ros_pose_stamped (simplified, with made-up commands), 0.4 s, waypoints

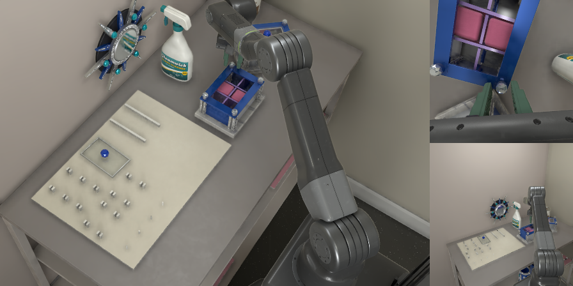R 621 -422 113, 0 1 -100, 92 40 0, 30. Base. Camera 78 642 1445, 26 -49 -83, -82 -57 8
pose: {position: {x: 0.6208, y: -0.4218, z: 0.1127}, orientation: {x: -0.548, y: -0.837, z: -0.002, w: 0.003}}
gripper: {position: 0.0300}
base: {forward: 0.0000, left: 0.0000, turn_left: 0.000}

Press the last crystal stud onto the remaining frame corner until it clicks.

pose: {position: {x: 0.6214, y: -0.4218, z: 0.1182}, orientation: {x: -0.548, y: -0.837, z: -0.003, w: 0.004}}
base: {forward: 0.0001, left: 0.0000, turn_left: 0.000}
